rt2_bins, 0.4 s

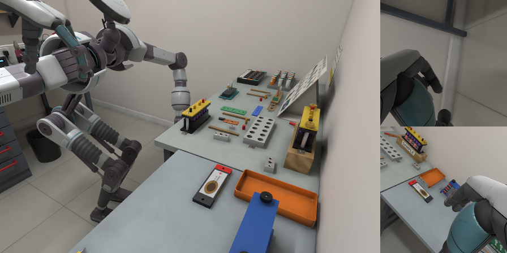R 341 -542 1161, 1 0 -100, 100 1 1, 119, tips 21 -14 152, 30 130 154, 6 130 155. L 429 579 347, -34 49 -80, -82 -58 0, 20, tips 24 -30 133, 25 -87 135, 9 -54 92. Base. Camera 733 -971 1296, -16 86 -49, 98 20 2

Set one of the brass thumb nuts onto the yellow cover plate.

0 128 128 128 128 128 128 0 128 128 128 128 128 128 128 128 128 114 134 57 145 139 128 211 128 128 128 128 128 128 128 128 128 128 128 128
